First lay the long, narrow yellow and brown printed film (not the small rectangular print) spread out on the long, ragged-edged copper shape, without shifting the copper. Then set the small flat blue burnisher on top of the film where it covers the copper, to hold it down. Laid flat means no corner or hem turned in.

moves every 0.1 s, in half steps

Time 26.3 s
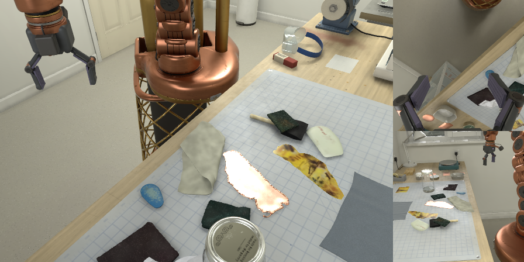C541 R429589393500600500599500514096e448515448

R500500500500500500482
R513502500
R532508498500498500500
R560516496500494500500
R583524496500492500500
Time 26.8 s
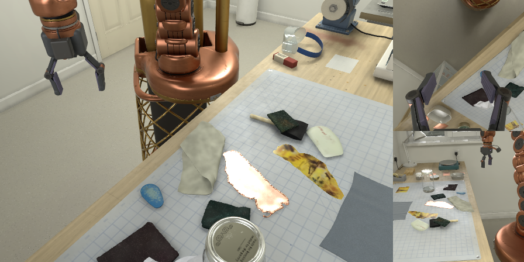C541 R438591393500600500599500517078e451514448

R600530495500492500500
R606532493500492500500
R609534493500492500500
R611530492499492498500
R610530494500490497500
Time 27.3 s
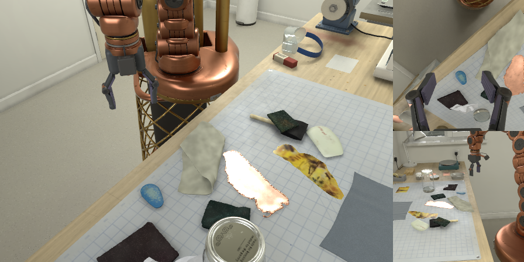C541 R466600391499600500597501524078e467514446

R609532493500490497500
R609532490499492498500
R611530492499492498500
R612530493499490498500
R611532492499490498500
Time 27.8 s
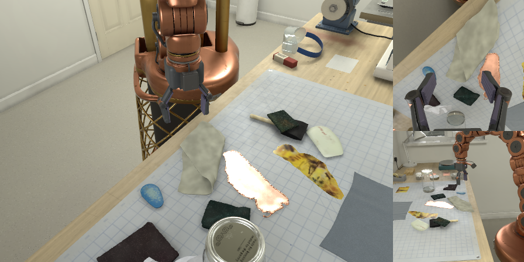C541 R495608390499600500595501532078e485517442

R611534492499492498500
R612534493500492497500
R610534494500490497500
R609532493499490498500
R609532493499492498500
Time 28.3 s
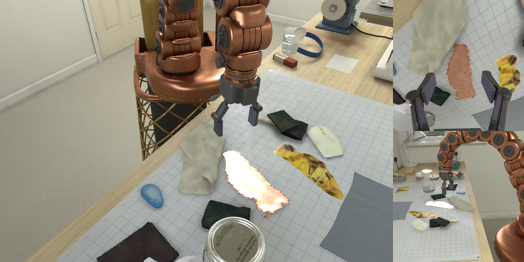C541 R523616388499600500592501540078e506523438

R611532492500492497500
R612534490500490497500
R611532492499490498500
R607532494499492498500
R603530492499492498500
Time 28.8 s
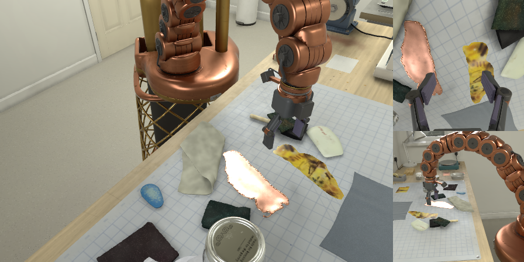C541 R552625387499600500589501547078e526533434

R589526493499492498500
R565522495
R538510496499496498500
R514502499
hold
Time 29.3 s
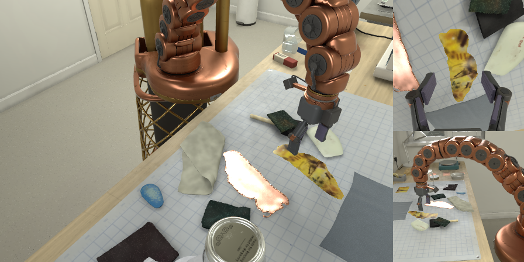C541 R564628386499600500587501550078e536539432

hold
hold
R508510491
R516522482
R526536475
R531542468
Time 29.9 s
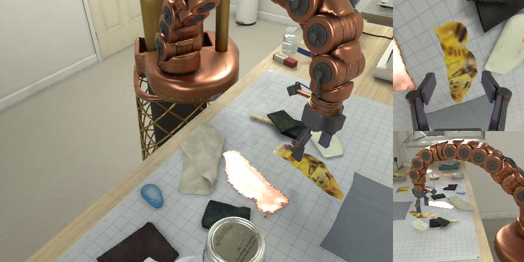C541 R567633383499600500587501550078e539544428

R527544473
R515546483
R507536492
R502528496
R500516500
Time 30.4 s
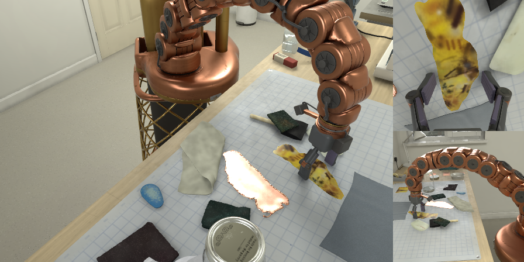C541 R571643379499600500587501550078e542553423

hold
R498506501500500500500
hold
hold
R498502501500500500490
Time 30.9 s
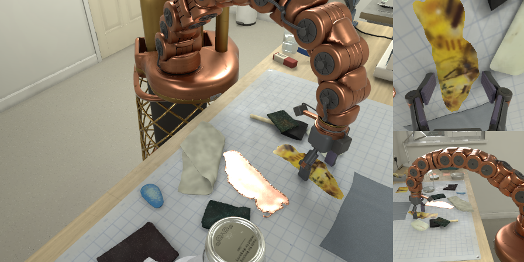C541 R571643379500600500587500550079e542552423

R498500501500500500490
R498500501500500500490
R500502500500500500473
hold
hold
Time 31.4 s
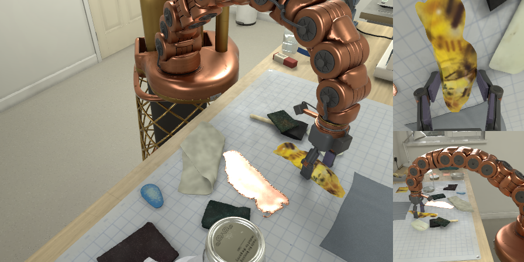C541 R571642379500600500587500550060e542552424

hold
hold
hold
hold
R498502501
R497488500
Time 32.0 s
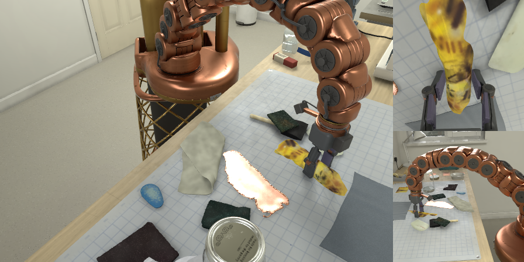C541 R571641379500600500587500550046e542551424

R494470499500500500500
R490458497
R486464496
R485474497
R490488497
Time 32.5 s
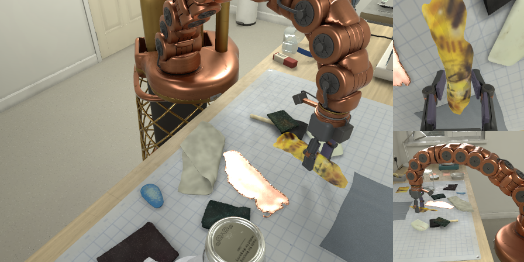C541 R569633379500600500587500550046e539547425

hold
hold
R498500501
hold
hold
R481500495
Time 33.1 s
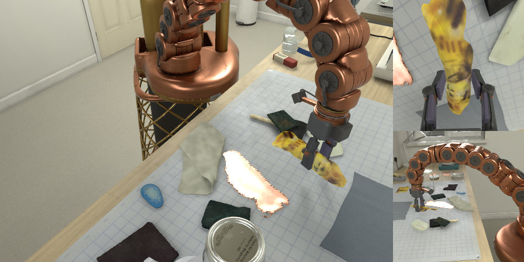C541 R568633378500600500587500550046e539546425

R459500489500502500500
R432498482500506500500
R416498477500508500500
R399498473500508500500
R396502472500508500500
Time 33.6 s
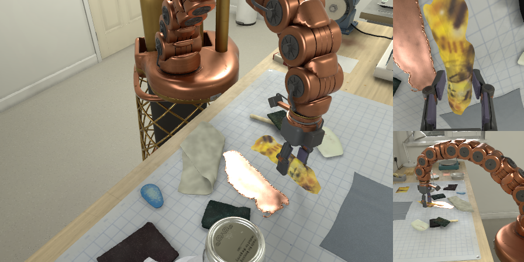C541 R550633373500600500589500546046e527543422

R411512474
R430524479501504502500
R459534489501504502500
R485534497
R498522501498500501500
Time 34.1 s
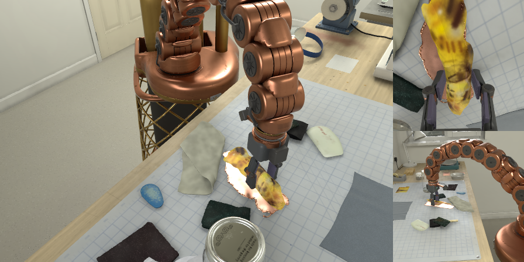C541 R535639369500600501590499543046e517546417

R500510500498500501531
R500502500
hold
hold
hold
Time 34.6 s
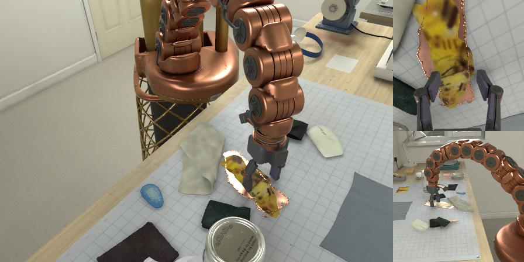C541 R535640369500600500590500543068e518546417

hold
hold
hold
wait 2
R498482501
R494464502500500500479
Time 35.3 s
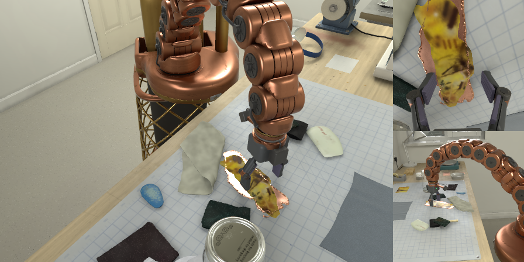C541 R535638369500600500590500543077e518546417

R472450504
R448452502500498500500
R422468501502496499500
R405492496503496500500
R393502493501496502500
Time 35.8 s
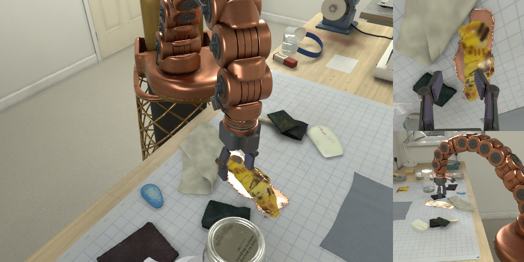C541 R517630369500600500589500545056e506539419

R395502493500496500500
R395500493500496500500
R395502493500496500500
R395502493500496503500
R397504495500496503500
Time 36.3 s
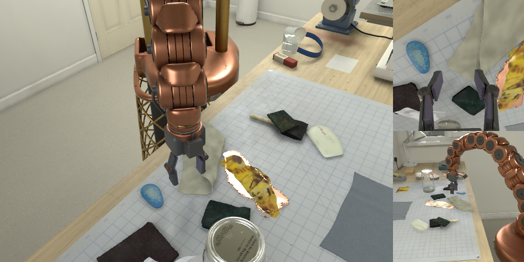C541 R489631367500600500588500548056e487538418

R401504494498496501500
R409502495500496500500
R431502496
R452502497500498503500
R478500497
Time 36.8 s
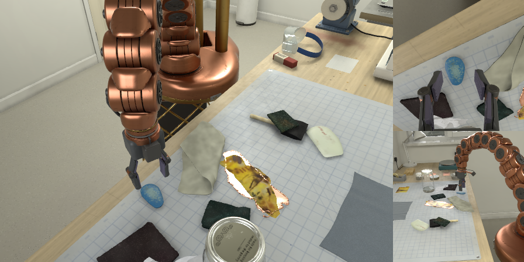C541 R471632366500600500586500551056e473539417

R492498499
R500498500500500500500
hold
hold
R501514494
R501528489
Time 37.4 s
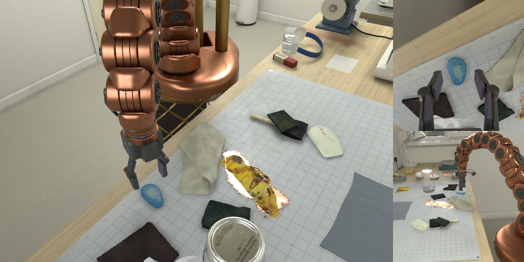C541 R471632365500600500586500551056e473540417

R501538489
R501540492
R499536496
R500528500
R500514503
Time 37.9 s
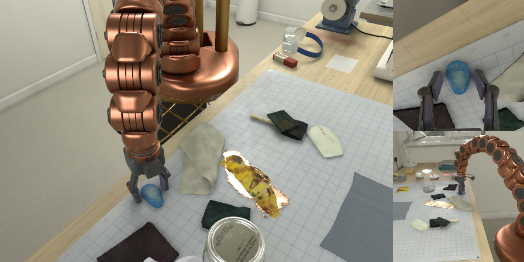C541 R471641363500600500586500551056e473546413

hold
R500504500500500500490
R500504500500500500490
R500504500500500500490
R500504500500500500485
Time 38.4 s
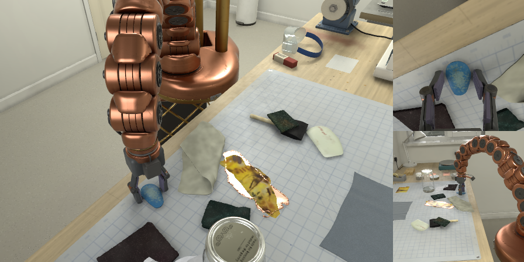C541 R471641363500600500586500551049e473546413

hold
hold
R501504502
R501486502
R504466502
R512454503
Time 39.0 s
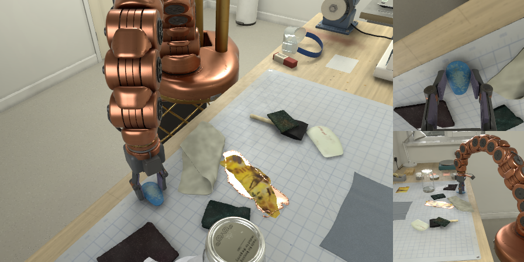C541 R471638363500600500586500551042e473544414

R520458502
R514474502
hold
R500500500
hold
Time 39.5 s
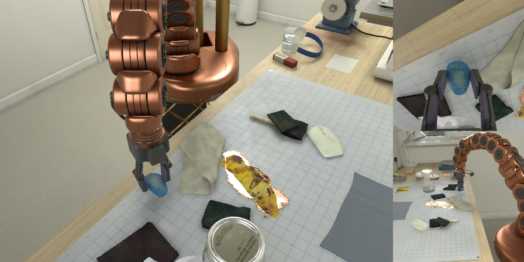C541 R474632364500600500586500551042e475540416

hold
R520496502
R543492507500502500500
R570486511
R590484513500504500500
R604484515500504500500
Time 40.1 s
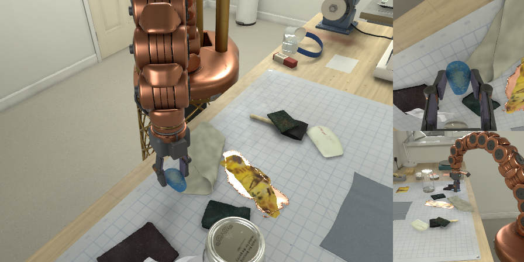C541 R487630366500600500587500549042e484538418

R610488517500504500500
R610496517502504499500
R610504517502504499500
R610510517502504499500
R606516518499504498500
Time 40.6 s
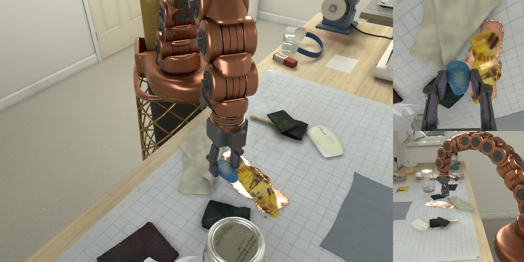C541 R516629371499600500589500546042e504537421

R587530513499504498500
R561542510
R531546504
R511538501
R500524500
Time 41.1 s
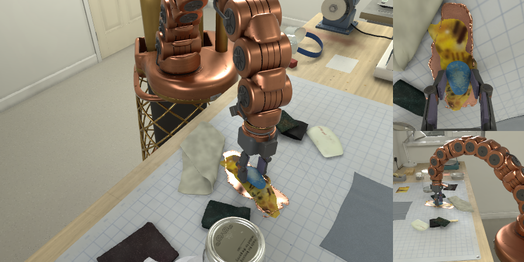C541 R530639373500600500590500544042e514543420

R500512500
R500504500500500500500
hold
hold
hold
R498500501500500500514
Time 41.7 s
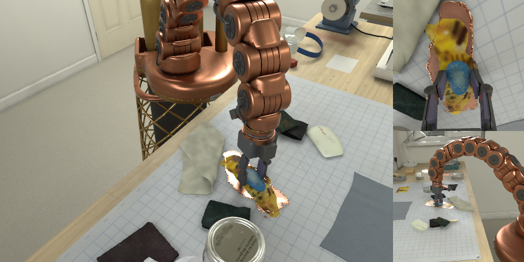C541 R530640373500600500590500544042e515544420

hold
hold
hold
hold
hold
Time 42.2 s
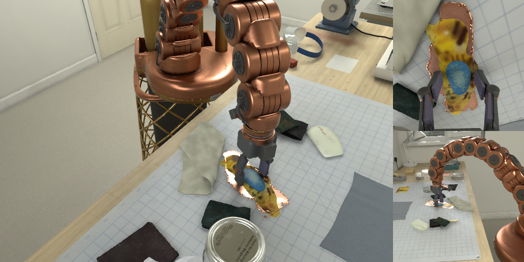C541 R530640373500600500590500544056e514543420

R499490498
R500476500
R498454504
R496436514
R489426531
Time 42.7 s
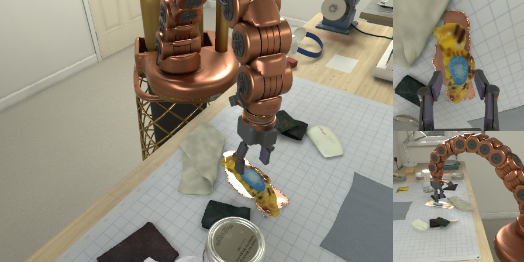C541 R529630375500600500590500544056e513538423

R484428554
R480436565
R481440563
R482452555
R487462541
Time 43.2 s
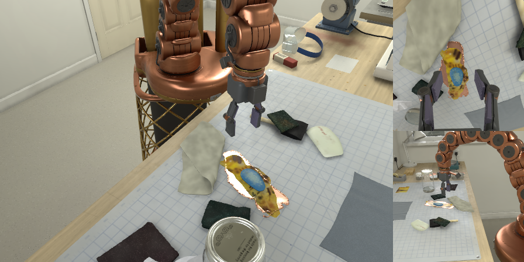C541 R524615390500600499590500544056e508523439

R493478523
R497492510
hold
hold
hold
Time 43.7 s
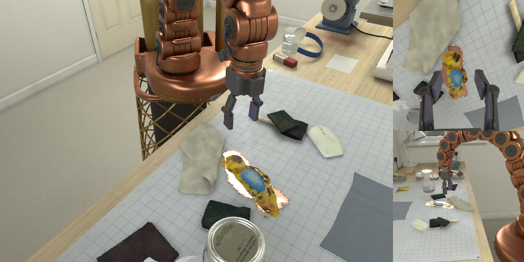C541 R524613392500600500590500544056e507521442

hold
hold
hold
hold
hold
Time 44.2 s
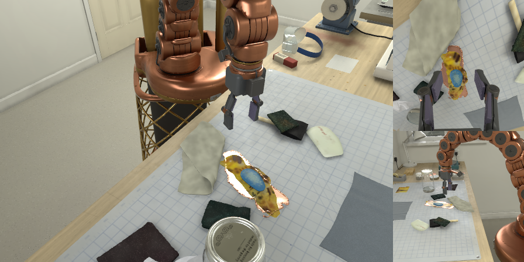C541 R524613392500600500590500544056e507521441

done
